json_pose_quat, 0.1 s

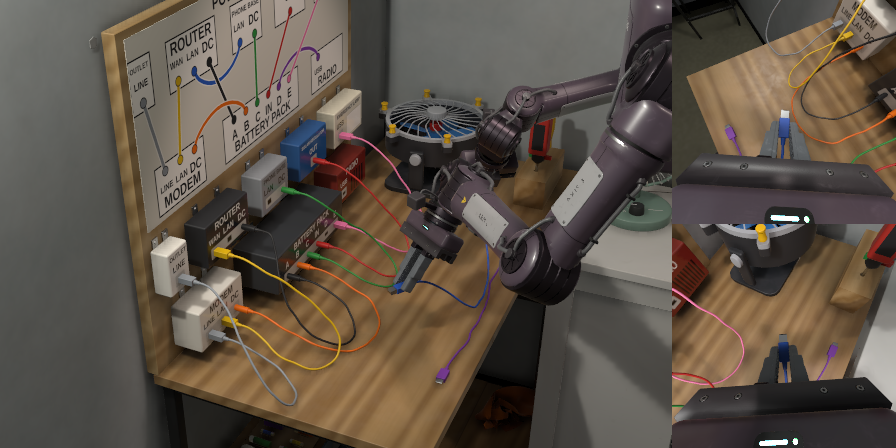R 386 -343 134, 23 -52 -82, -92 -40 0, 14. L 456 54 133, 39 42 -82, 74 -68 0, 14. Base. Camera 165 1448 1085, 25 -83 -50, -96 -28 -1
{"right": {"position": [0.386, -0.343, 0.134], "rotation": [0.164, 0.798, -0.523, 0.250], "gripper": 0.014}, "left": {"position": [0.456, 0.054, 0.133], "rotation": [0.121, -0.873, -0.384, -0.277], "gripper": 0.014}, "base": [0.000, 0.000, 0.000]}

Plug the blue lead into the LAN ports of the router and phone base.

{"right": {"position": [0.419, -0.301, 0.144], "rotation": [0.148, 0.829, -0.473, 0.259], "gripper": 0.000}, "left": {"position": [0.482, 0.068, 0.144], "rotation": [0.104, -0.894, -0.330, -0.283], "gripper": 0.000}}
